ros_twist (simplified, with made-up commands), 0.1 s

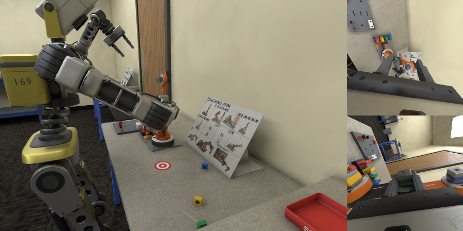R 449 149 995, 0 100 0, 0 0 100, 35. L 343 311 1264, 64 0 -77, 72 -33 61, 60. Base. Camera 114 -858 1242, 38 88 -29, 92 -40 -1

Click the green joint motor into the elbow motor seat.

right_twist: {linear: {x: -0.003, y: 0.003, z: 0.000}, angular: {x: 0.00, y: 0.00, z: 0.00}}
right_gripper: {position: 0.056}
left_twist: {linear: {x: 0.000, y: 0.000, z: 0.000}, angular: {x: 0.00, y: 0.00, z: 0.00}}
left_gripper: {position: 0.060}
cmd_vel: {linear: {x: 0.000, y: 0.000}, angular: {z: 0.00}}
